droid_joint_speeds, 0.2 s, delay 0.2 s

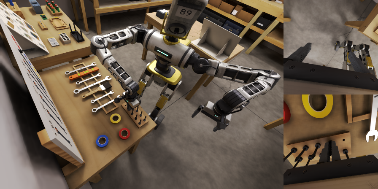R joints 92 14 -110 100 89 -70 -79, 383 -8 37, 0 0 -100, -26 -96 0, 7. L joints 34 106 -24 126 108 -91 28, 286 392 212, 0 0 -100, 0 -100 0, 110. Torso joints 333. Base. Camera 752 215 760, -56 -25 -79, -57 81 16

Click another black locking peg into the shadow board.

[0.08, 0.04, 0.07, 0.05, 0.08, -0.08, -0.02, 1.00, 0.00, 0.01, -0.01, 0.00, 0.00, 0.01, 0.00, 0.00, 0.000, 0.000, 0.000, 0.00]
